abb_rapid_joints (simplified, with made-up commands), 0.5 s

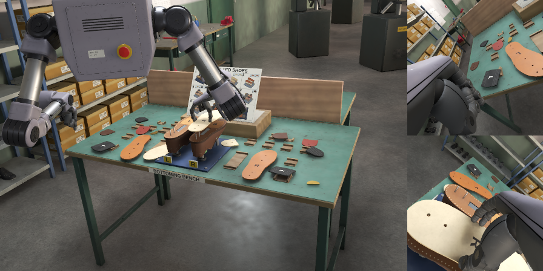R joints -12 29 119 55 -77 -47, 363 -286 190, 0 -1 -100, 49 87 -1, 63, tips 14 8 124, 24 85 126, 5 88 125, -12 43 56, -28 40 50. L joints -38 14 135 9 -50 0, 307 290 220, 16 1 -99, -97 18 -16, 0, tips 21 -44 80, 20 -45 124, 5 -43 75, -11 -40 66, -27 -38 60. Torso joints 662. Base. Camera -1314 -259 837, 92 -2 -40, -5 -100 -7
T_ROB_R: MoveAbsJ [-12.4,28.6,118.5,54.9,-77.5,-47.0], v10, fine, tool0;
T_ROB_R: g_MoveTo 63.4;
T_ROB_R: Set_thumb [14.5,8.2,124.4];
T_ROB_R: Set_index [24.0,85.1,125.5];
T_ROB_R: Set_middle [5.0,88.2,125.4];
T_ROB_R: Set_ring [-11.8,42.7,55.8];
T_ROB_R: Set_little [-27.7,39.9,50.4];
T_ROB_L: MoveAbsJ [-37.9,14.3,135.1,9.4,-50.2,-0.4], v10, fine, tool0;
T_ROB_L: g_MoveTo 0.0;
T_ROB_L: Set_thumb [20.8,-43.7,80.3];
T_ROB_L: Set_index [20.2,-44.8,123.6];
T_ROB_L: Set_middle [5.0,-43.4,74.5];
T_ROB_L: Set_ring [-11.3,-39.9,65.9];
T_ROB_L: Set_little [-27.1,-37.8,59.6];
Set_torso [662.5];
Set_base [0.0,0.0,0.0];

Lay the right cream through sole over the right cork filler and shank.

T_ROB_R: MoveAbsJ [-12.5,27.2,116.5,54.1,-76.1,-49.4], v30, fine, tool0;
T_ROB_R: g_MoveTo 48.3;
T_ROB_R: Set_thumb [15.9,22.8,123.4];
T_ROB_R: Set_index [23.0,77.0,125.2];
T_ROB_R: Set_middle [5.0,81.0,124.8];
T_ROB_R: Set_ring [-11.7,42.8,55.9];
T_ROB_R: Set_little [-27.5,39.9,50.4];
T_ROB_L: MoveAbsJ [-37.9,14.4,135.1,9.6,-50.1,-0.2], v10, fine, tool0;
T_ROB_L: Set_thumb [20.7,-44.0,80.7];
T_ROB_L: Set_index [20.3,-46.9,123.9];
T_ROB_L: Set_middle [5.0,-43.8,74.6];
T_ROB_L: Set_ring [-11.2,-39.9,65.8];
T_ROB_L: Set_little [-27.0,-37.8,59.5];
Set_base [0.0,-0.1,0.0];
